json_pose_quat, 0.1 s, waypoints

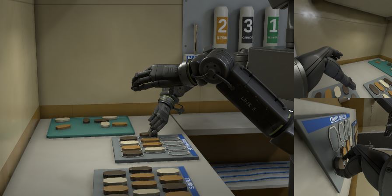R 363 -379 832, 60 -24 -76, 36 93 -1, 15, tips 13 20 104, 13 57 105, 6 37 53, -8 35 47, -18 35 43. L 574 9 1078, -9 -78 -62, -87 36 -33, 81, tips 13 10 103, 18 -89 104, 3 -89 105, -11 -90 102, -24 -88 86. Base. Camera 1124 960 1256, -48 -86 -19, -87 49 0
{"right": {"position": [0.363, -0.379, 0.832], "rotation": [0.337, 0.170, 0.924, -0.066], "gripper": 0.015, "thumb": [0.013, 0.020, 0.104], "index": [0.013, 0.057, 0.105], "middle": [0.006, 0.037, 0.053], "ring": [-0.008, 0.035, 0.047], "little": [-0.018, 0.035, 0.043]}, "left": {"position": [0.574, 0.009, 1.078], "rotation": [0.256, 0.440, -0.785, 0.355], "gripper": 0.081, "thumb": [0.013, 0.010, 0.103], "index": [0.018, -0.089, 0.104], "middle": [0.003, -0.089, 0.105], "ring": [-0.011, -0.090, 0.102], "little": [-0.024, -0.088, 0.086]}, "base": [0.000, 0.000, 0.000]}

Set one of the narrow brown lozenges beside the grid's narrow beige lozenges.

{"right": {"position": [0.363, -0.379, 0.826], "rotation": [0.332, 0.174, 0.925, -0.065], "gripper": 0.000, "thumb": [0.013, 0.021, 0.104], "index": [0.013, 0.056, 0.105], "ring": [-0.008, 0.036, 0.047]}, "left": {"rotation": [0.256, 0.439, -0.784, 0.355]}}
